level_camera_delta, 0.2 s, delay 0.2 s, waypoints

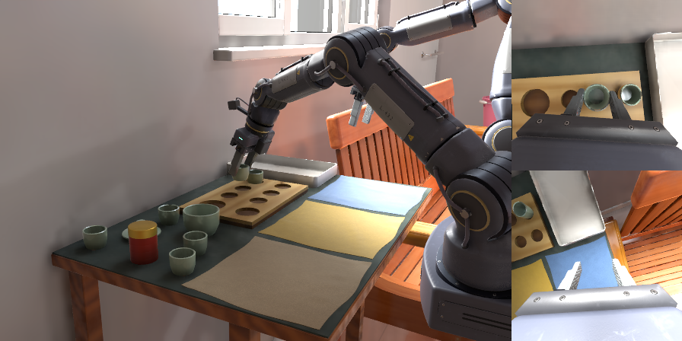R 291 228 1363, -19 97 17, 69 1 72, 58. L -39 338 1247, -35 90 27, 61 0 79, 46. Base. Camera 411, 0 27 96, 100 0 0

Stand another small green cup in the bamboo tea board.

R500500500500500500500 L505514504500500500495 B501499500
